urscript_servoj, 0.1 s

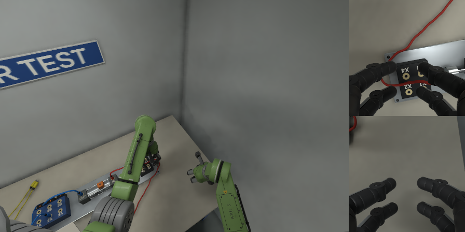R joints -10 -32 35 103 158 98 -139, 428 -98 119, 37 21 -91, 50 -87 0, 26, tips 18 -21 146, 18 21 146, -18 21 146, -18 -20 146. L joints -10 -11 55 62 62 -151 4, 459 139 152, -13 4 -99, -37 93 9, 26, tips 18 21 147, 18 -21 147, -18 -21 147, -18 20 147. Torso joints 843. Base. Camera 112 2 870, 68 2 -73, 3 -100 0
servoj([-0.1828, -0.5593, 0.6029, 1.7963, 2.7611, 1.7075, -2.4195]) # right
rq_move(203) # right
set_thumb([0.018, -0.021, 0.146]) # right
set_index([0.018, 0.021, 0.146]) # right
set_middle([-0.018, 0.021, 0.146]) # right
set_ring([-0.018, -0.020, 0.146]) # right
servoj([-0.1679, -0.1875, 0.9584, 1.0900, 1.0752, -2.6433, 0.0719]) # left
rq_move(203) # left
set_thumb([0.018, 0.021, 0.147]) # left
set_index([0.018, -0.021, 0.147]) # left
set_middle([-0.018, -0.021, 0.147]) # left
set_ring([-0.018, 0.020, 0.147]) # left
set_torso([0.843])
set_base([0.000, 0.000, 0.0000])

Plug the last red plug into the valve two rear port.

servoj([-0.1830, -0.5246, 0.5385, 1.8271, 2.7603, 1.7088, -2.4198]) # right
set_thumb([0.018, -0.021, 0.147]) # right
set_index([0.018, 0.021, 0.147]) # right
set_ring([-0.018, -0.021, 0.146]) # right
servoj([-0.1667, -0.2817, 1.0938, 0.9380, 1.1379, -2.7357, -0.0146]) # left
rq_move(202) # left
set_ring([-0.018, 0.021, 0.147]) # left
set_torso([0.847])
set_base([0.000, 0.000, 0.0003])
